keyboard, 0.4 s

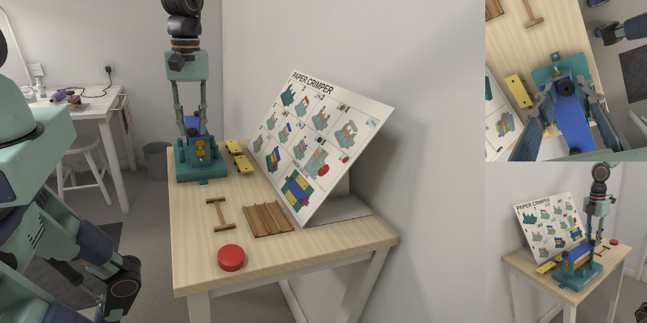R -126 243 617, 0 100 0, -98 0 -19, 36. Base. Camera 399, 1 49 87, 100 -2 0

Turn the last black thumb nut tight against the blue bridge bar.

> q31 x13
